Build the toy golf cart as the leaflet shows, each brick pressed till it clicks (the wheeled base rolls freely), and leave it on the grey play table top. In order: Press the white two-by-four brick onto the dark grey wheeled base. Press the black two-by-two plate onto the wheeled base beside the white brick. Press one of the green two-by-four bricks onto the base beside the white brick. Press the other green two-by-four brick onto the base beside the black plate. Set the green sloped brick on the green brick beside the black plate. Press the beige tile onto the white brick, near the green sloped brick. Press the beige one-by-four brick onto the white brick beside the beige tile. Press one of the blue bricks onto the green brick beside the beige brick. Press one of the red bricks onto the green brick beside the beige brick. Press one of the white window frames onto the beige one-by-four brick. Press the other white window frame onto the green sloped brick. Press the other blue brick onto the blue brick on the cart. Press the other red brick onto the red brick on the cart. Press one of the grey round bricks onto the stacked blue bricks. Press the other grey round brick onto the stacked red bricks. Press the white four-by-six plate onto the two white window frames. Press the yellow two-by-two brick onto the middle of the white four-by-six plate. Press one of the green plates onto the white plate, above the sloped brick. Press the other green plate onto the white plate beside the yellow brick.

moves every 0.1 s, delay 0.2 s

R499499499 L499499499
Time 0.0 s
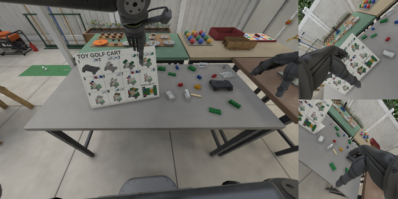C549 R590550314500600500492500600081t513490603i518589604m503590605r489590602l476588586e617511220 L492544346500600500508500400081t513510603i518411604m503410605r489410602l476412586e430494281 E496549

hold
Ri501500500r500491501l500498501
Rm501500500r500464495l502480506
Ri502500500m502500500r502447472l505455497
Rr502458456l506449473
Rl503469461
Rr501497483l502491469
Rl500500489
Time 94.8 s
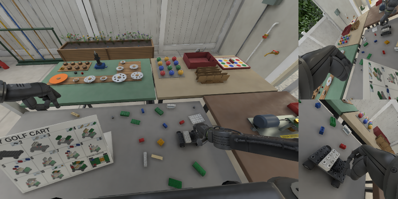C549 R569647314500600500489500599000t514533590i517542591m506537557r491535550l482534545e627562259 L412570304508599507438510422000t518463567i515460605m505463563r492466556l481468550e373559220 E496549

L445517496495491506500e502494484
L458529497495491506500e502492485
L475534498e502493486
L488531498498496503500
L497519499
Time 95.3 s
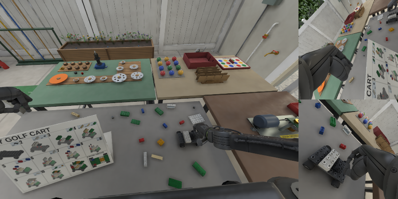C549 R569647314500600500489500599000t514533590i517542591m506537557r491535550l482534545e627562259 L391578302501600501448501415000t518463567i515460605m505463563r492466556l481468550e374557213 E496549

hold
hold
hold
hold
hold
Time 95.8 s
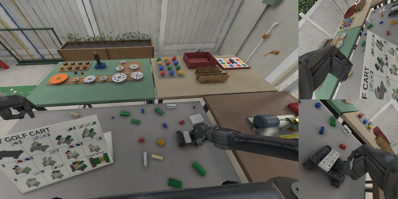C549 R569647314500600500489500599000t514533590i517542591m506537557r491535550l482534545e627562259 L390582302500600500449500414000t518463567i515460605m505463563r492466556l481468550e374556212 E496549

hold
L501499498
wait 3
Ri500499500
Rt500499503i499504505m500499504
Rt500486512i498519514m499502520r500500501l500500501
Rt499471515i499535515m498517539r500500502
Rt499461509i503538507m499546542l501499502
Rt500473503i505524499m501545526r500500502l501499503
Rt499484499i504513497m502531508
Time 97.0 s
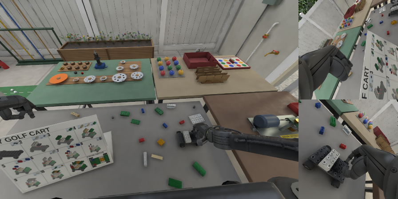C549 R569647314500600500489500599032t514513604i515571608m504544589r491535552l482534546e627562259 L390582302500600500449500414000t518463567i515460605m505463563r492466556l481468550e374556212 E496549

Rt499494499m501516500r500500502
Rt499497499l500500501
Rl500500501
R500497499t500503501i500495501m500497500r500499501
R500487499t500504501i500494501m500495500
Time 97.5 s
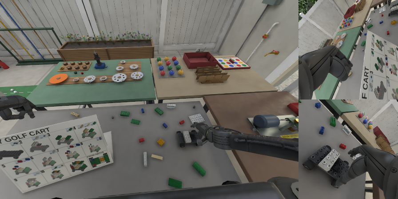C549 R569647314500600500489500599081t513490603i520589604m505588605r491535554l482533549e627562259 L390582302500600500449500414000t518463567i515460605m505463563r492466556l481468550e374556212 E496549

R500478499t500504501
R500480499t500505501i500497501m500498500
R500488499t500501500i501500500
Ri500501500
Ri500501500
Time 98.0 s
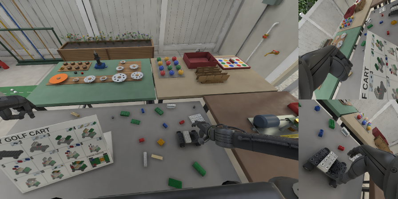C549 R569641314500600500489500599076t513495605i520583606m505584605r491534555l482533550e628559257 L390582302500600500449500414000t518463567i515460605m505463563r492466556l481468550e374556212 E496549

hold
hold
hold
R501500499
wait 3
B500501500
B500508500
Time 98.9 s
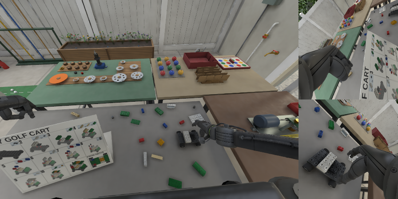C549 R569641314500600500489500599077t513495604i520584606m505584605r491534555l482533550e628559257 L390582302500600500449500414000t518463567i515460605m505463563r492466556l481468550e374556212 E496549

L500500499 B500521501
B501536501
B501547502
B501554502
B501555502
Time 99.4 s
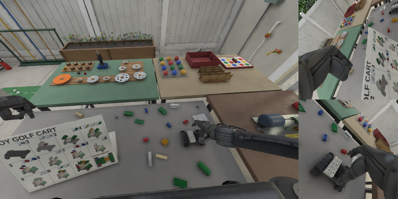C549 R568641314500600500489500599077t513495604i520584606m505584605r491534555l482533550e630559257 L389582302500600500449500414000t518463567i515460605m505463563r492466556l481468550e376556212 E496549

R502500499 B501551501
B501542501
B500529501
B500514501
hold
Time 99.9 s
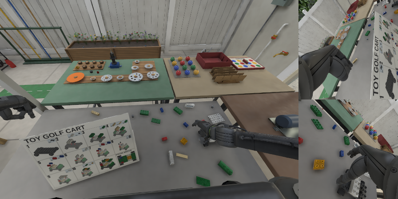C549 R570640314500600500489500599077t513495604i520584606m505584605r491534555l482533550e630559257 L391583302500600500449500414000t518463567i515460605m505463563r492466556l481468550e376556212 E496549

hold
hold
hold
hold
hold
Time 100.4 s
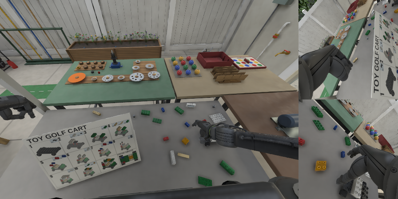C549 R569641314500600500489500599077t513495604i520584606m505584605r491534555l482533550e627559257 L390582302500600500449500414000t518463567i515460605m505463563r492466556l481468550e374556212 E496549

hold
hold
R499498515500495500500
R496496531500490500500
R494495547500485500500
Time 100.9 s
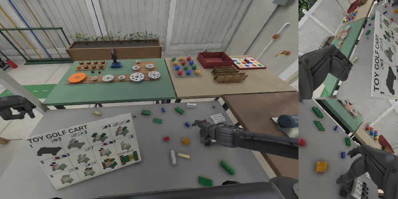C549 R569641315500600500488500599077t513495604i520584606m505584605r491534555l482533550e628559257 L390582302500600500449500414000t518463567i515460605m505463563r492466556l481468550e374556212 E496549

R493495554500483500500
R493498557500482500500
R492500558501481501500
R493504557501481501500
R493507554501482500500e477502543
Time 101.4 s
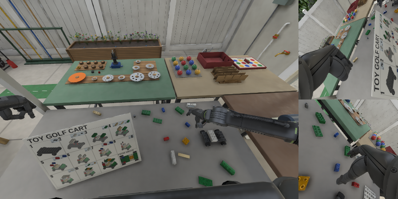C549 R565640340500600499461501592077t513495604i520584606m505584605r491534555l482533550e623563269 L390582302500600500449500414000t518463567i515460605m505463563r492466556l481468550e374556211 E496549

R494510550501484500500e474502543
R494511546501485500500
R495512541501486500500
R496512537501487500500
R497511531501489500500
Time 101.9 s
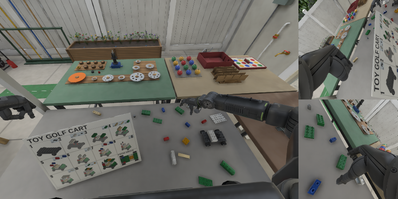C549 R562645361500600499440500580077t513495604i520584606m505584605r491534555l482533550e612565286 L390582302500600500449500414000t518463567i515460605m505463563r492466556l481468550e375556211 E496549

R497509524501492500500
R498506514501495500500
hold
hold
hold
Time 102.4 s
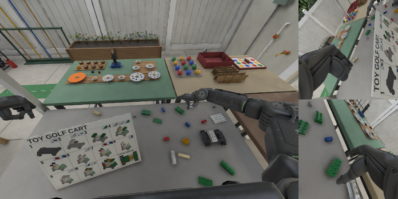C550 R561648370500600500433500574077t513495604i520584606m505584605r491534555l482533550e604570293 L390582302500600500449500414000t518463567i515460605m505463563r492466556l481468550e375556211 E496549

hold
R497509496500499500500
R494518494
R493523493
R494522494500499499500
R496519496
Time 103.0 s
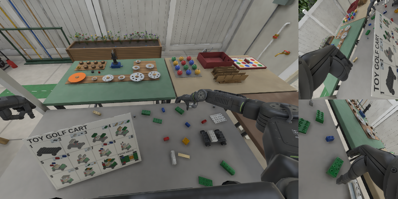C549 R560653368500600500432500573077t513495604i520584606m505584605r491534555l482533550e603573293 L390582302500600500449500414000t518463567i515460605m505463563r492466556l481468550e375556211 E496549

R498518497
R499515498
R500513498
R500508499
hold
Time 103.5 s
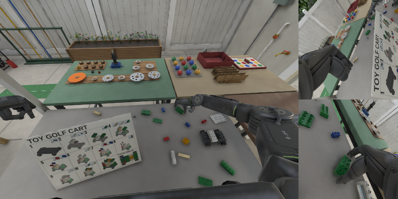C549 R559660367501600500432501573077t513495604i520584606m505584605r491534555l482533550e600578294 L390582302500600500449500414000t518463567i515460605m505463563r492466556l481468550e375556211 E496549

hold
Rt500503500i500498500m500498500
Rt500505500i500496500m500495500
Rt500505500
Rt500505500i500497500m500495500
Rt499505500i500497500m500495500
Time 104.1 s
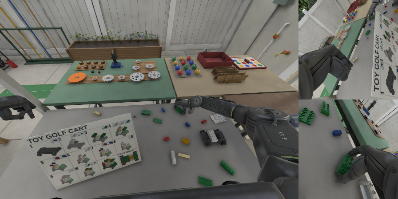C549 R559662367501600500432501573069t513499605i520581606m505580605r491534555l482533550e599579294 L390582302500600500449500414000t518463567i515460605m505463563r492466556l481468550e375556211 E496549

Rt499505500i500497500m500495500
Rt500502500i500497500m500499500
Rt500499500i500497500
Ri500497500
Rt501515500i500496500m500493499r500500499l500500499
Rt502531497i499489500m500486498r500500498l500500498
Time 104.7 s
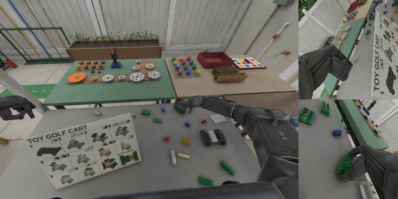C549 R559662367501600500432501573062t512501604i520576606m505576605r491534555l482533550e599579294 L390582302500600500449500414000t518463567i515460605m505463563r492466556l481468550e375556211 E496549

Rt503541491i499483499m500481496r500500497l501500498
Ri499482499l501500498
Ri499480499m500479496r500500498l501500498
Rr500500498
Rt502538491r500500498l500500498
hold
Rr500500498l500500498
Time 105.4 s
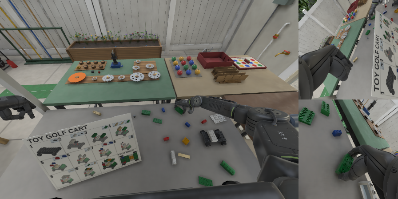C549 R559662367501600500432501573058t513506605i520576606m506576605r492533551l483533546e599579294 L390582302500600500449500414000t518463567i515460605m505463563r492466556l481468550e375556211 E496549

R501497499
R502486498500502500500
R505474497500504500500e513478499
R513469491500508500500r500501499l500501499e521470494
R524470484500511500500
R535475476500514500500
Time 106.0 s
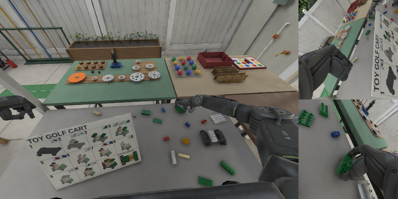C550 R560656367501600500434501575058t513506605i521575606m506576605r492533549l482533544e603572293 L390583302500600500449500414000t518463567i515460605m505463563r492466556l481468550e375556211 E496549

R543478470499515500500
R546482464499516501500t503538491m499479496r500501499l500501499
R545485459499517501500
R538489455499517500500
R529492454499516500500
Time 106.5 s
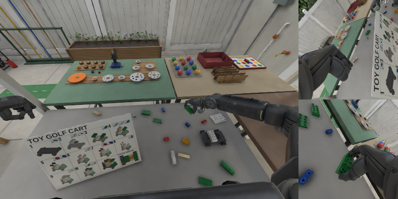C549 R576647356501600500451501587058t513505605i521575606m506576605r492535548l482534543e618563278 L390583302500600500449500414000t518463567i515460605m505463563r492466556l481468550e374556211 E496549

R520496454500515500500r499501499
R514499454500514500500
R508501453500513500500
R503502453499512500500
R500503452499512500500
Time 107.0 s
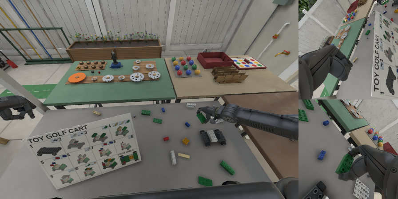C549 R587644334500600499474501597058t513506605i520575606m506575605r491536547l482535542e627559260 L390583302500600500449500414000t518463567i515460605m505463563r492466556l481468550e374556211 E496549

R498504453500512500500
R498504459500511500500
R498503468500508500500
R499501481
R500501491500502500500
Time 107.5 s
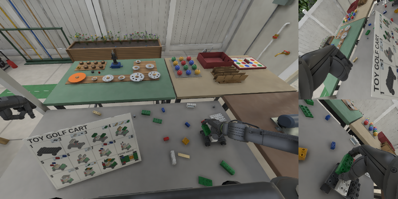C549 R587646317500600499490501599058t513506605i520575606m506575605r491536547l482535542e629555251 L390583302500600500449500414000t518463567i515460605m505463563r492466556l481468550e374556212 E496549

R500500497
hold
hold
R503507499499500500500
R506514499
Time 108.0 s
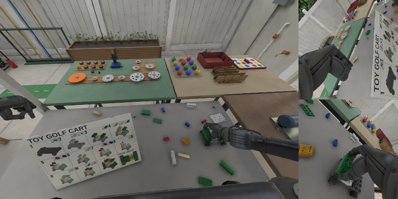C549 R586646314500600499493501600058t513506605i520575606m506575605r491536547l482535542e630555250 L390583302500600500449500414000t518463567i515460605m505463563r492466556l481468550e374556212 E496549

R506517499
R504514500
R503509500
R501506500
R501503500
